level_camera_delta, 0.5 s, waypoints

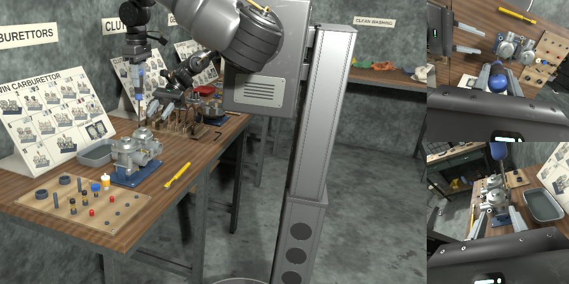R -174 420 1186, -33 42 -84, -93 0 37, 48. L -222 290 1126, 4 100 -1, -28 0 -96, 33. Base. Camera 1428, 3 40 92, 100 -6 0

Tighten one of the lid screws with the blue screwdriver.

R500500500 L500501504500368500467 B500500500
